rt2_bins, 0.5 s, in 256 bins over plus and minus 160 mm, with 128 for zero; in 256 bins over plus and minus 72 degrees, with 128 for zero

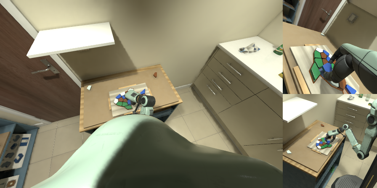R 475 23 84, 18 13 -97, 77 59 23, 22, tips 20 27 149, 20 82 150, 8 54 76, -13 52 68. Base. Camera 98 -11 787, 52 -9 -85, -17 -99 0

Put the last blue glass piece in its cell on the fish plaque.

0 129 128 116 128 128 128 241 128 128 128 128 128 128 128 128 128 128 128 128 128 128 128
